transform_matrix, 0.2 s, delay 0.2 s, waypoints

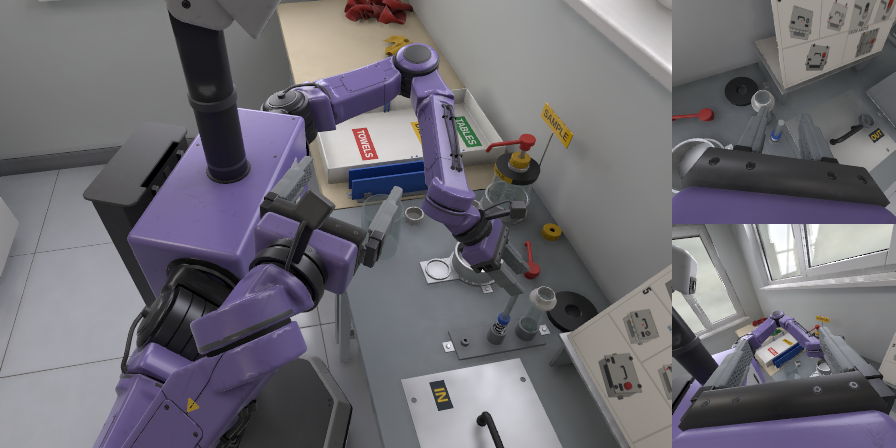R 270 -147 598, 18 98 -7, 98 -18 -7, 94. L 553 75 222, 74 -16 -66, -21 -98 0, 44. Base. Camera 346 -527 962, -15 66 -74, 97 23 0
right matrix: 0.079 0.981 0.179 0.270 0.056 -0.183 0.981 -0.147 0.995 -0.068 -0.070 0.598; gripper: 0.094
left matrix: 0.643 -0.208 0.737 0.553 -0.138 -0.978 -0.155 0.075 0.753 -0.002 -0.658 0.222; gripper: 0.044
base: 0.000 0.000 0.000

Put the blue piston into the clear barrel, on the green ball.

right matrix: 0.079 0.981 0.179 0.270 0.056 -0.184 0.981 -0.146 0.995 -0.068 -0.070 0.598
left matrix: 0.643 -0.215 0.735 0.558 -0.143 -0.977 -0.160 0.073 0.752 -0.002 -0.659 0.202
base: 0.000 0.000 -0.001
